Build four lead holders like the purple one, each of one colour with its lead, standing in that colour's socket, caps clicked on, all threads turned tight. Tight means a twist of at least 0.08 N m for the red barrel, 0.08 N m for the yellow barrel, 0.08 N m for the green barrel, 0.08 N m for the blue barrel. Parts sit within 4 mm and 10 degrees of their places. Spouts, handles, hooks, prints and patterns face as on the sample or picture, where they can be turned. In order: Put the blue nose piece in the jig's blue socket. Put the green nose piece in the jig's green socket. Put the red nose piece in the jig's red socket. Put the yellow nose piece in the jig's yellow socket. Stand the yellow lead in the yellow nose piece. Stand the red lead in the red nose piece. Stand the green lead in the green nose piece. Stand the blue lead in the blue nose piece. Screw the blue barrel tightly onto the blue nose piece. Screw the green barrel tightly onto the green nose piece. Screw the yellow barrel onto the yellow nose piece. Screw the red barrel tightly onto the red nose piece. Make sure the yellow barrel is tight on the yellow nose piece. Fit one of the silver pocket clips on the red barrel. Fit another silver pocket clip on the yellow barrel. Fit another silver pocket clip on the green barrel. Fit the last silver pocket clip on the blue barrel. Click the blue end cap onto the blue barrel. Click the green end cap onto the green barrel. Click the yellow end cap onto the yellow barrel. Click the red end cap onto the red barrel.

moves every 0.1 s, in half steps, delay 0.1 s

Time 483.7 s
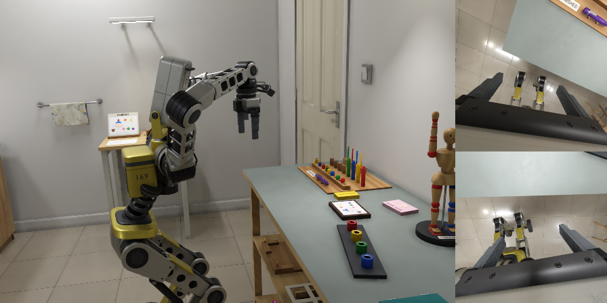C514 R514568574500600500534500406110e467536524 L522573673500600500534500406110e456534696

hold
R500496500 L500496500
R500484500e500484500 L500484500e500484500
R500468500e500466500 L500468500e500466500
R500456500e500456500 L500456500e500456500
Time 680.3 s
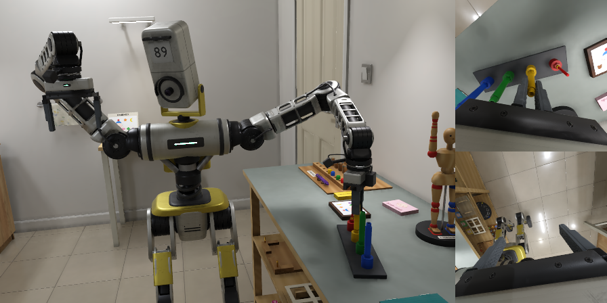C514 R396543501500600500401500487110e358510558 L587614506500600500567499574015e583538575

L500504500500614500500
L500504500500612500500
L500504500498612501500
L502504499498614501500
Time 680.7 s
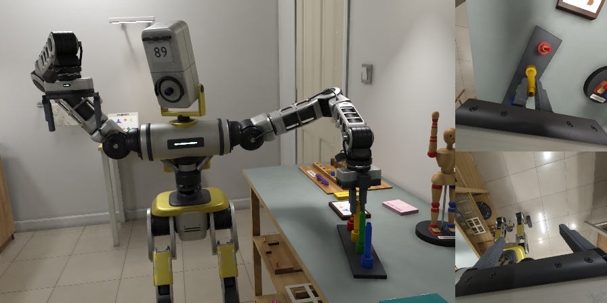C514 R396543501500600500401500487110e358510558 L587614506500600500600500501015e586543576

L500504500500614500500
L499504498500612500500
L500504500500612500500
L500504500498614501500
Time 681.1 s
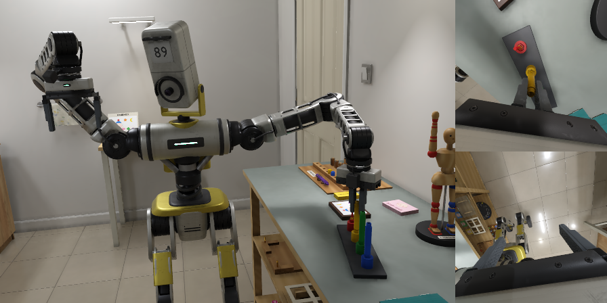C514 R396543501500600500401500487110e358510558 L587614506501600500568500426015e587548577

L500504500501614502500
L499504498501612502500
L500504500500612500500
L500504500498614501500
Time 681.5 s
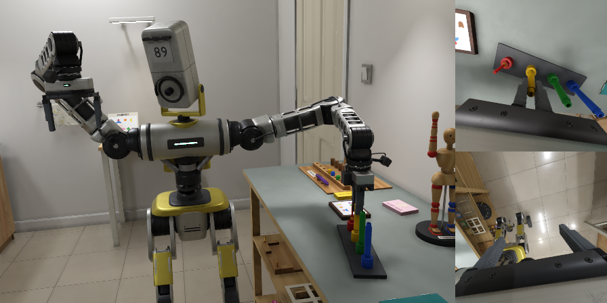C514 R396543501500600500401500487110e358510558 L587614506500600500491500400015e588551578

L500504500501614502500
L500504500501614502500
L500504500500610500500
L500504500500598500500
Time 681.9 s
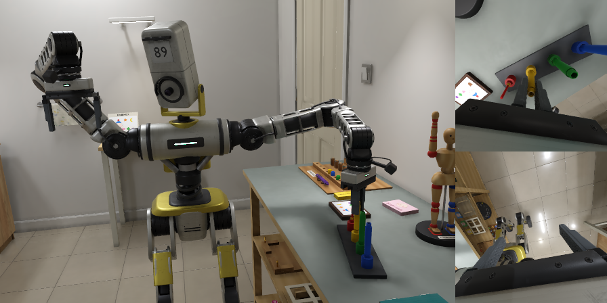C514 R396543501500600500401500487110e358510558 L587614506500600500420500440015e588553578

L500504500500580500511
L500504500500548500500
L500502500500514500500
L500498500500480500500
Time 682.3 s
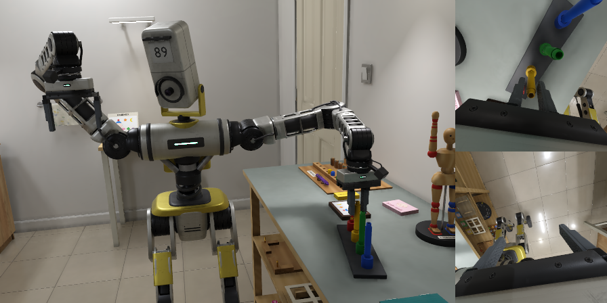C514 R396543501500600500401500487110e358510558 L587615506500600500401500484026e589555578

L500498500500450500500e500500500
L500500500500420500500
L500500500500400500500
L500500500500392500500
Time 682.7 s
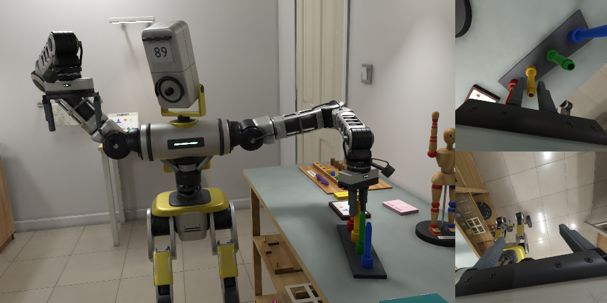C514 R396543501500600500401500487110e358510558 L587615506500600500418500443026e589554578

L500500500500390500500
L500500500500388500500e499494498
L500500500500388500500
L500500500500388500500
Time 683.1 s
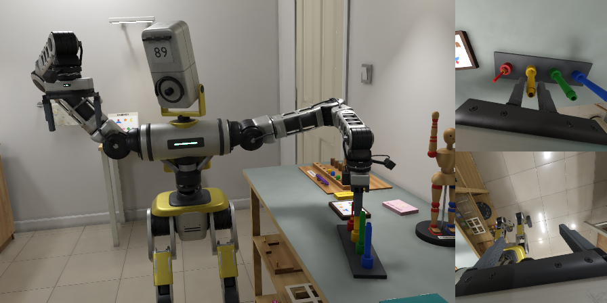C514 R396543501500600500401500487110e358510558 L587615506500600500487500401026e588552578

L500498500500388500500
L500500500500390500500
L500500500500390500500
L500500500500388500500
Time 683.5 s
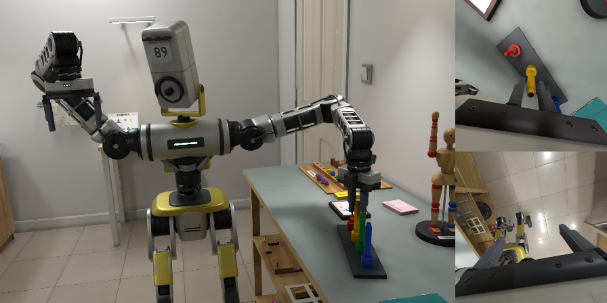C514 R396543501500600500401500487110e358510558 L587615506500600500564500423026e587549577

L500500500499388498500
L500500500499390498500e497488500
L500500500500390500500
L500500500500388500500
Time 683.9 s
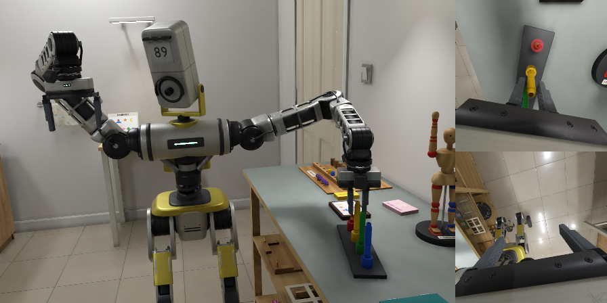C514 R396543501500600500401500487110e358510558 L587615506500600500600500496026e587546577

L500500500500388500500
L500500500500388500500
L500500500500388500500
L500500500500390500500
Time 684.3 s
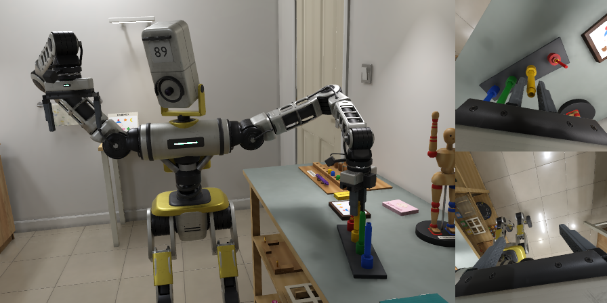C514 R396543501500600500401500487110e358510558 L587615506500600500570500572026e585541576

L500500500500390500500
L500500500500388500500
L500500500500392500500
L500500500500412500500
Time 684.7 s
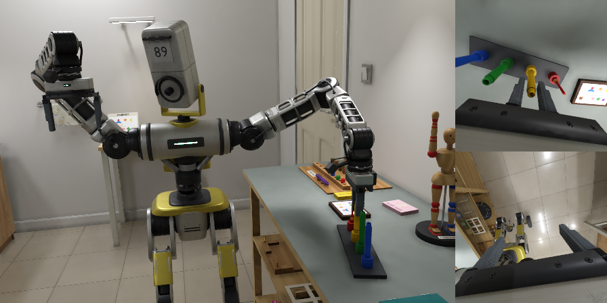C514 R396543501500600500401500487110e358510558 L587615506500600500494500600026e582535574

L500500500500436500500
L500500500500464500500
hold
hold
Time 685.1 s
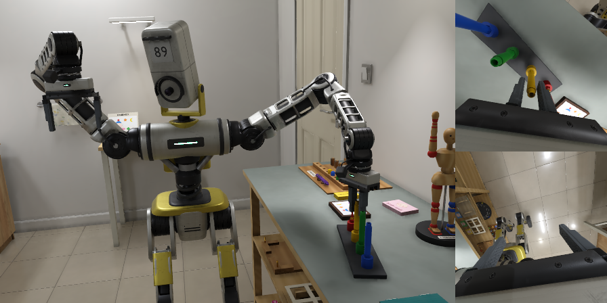C514 R396543501500600500401500487110e358510558 L587615506500600500455500589026e580531572

L500500500500500500483
hold
hold
hold
L500500500500504500493
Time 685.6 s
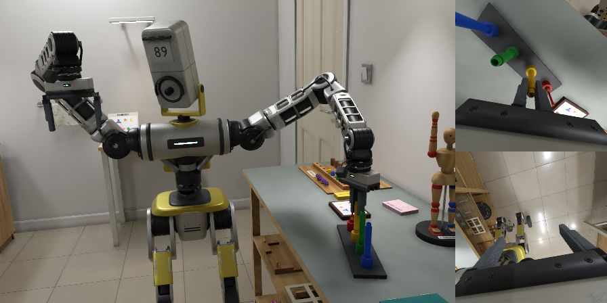C514 R396543501500600500401500487110e358510558 L587615506500600500455500589015e580531572

L500500500500524500500
L500500500500550500500
L500500500500580500500
L500500500500600500500
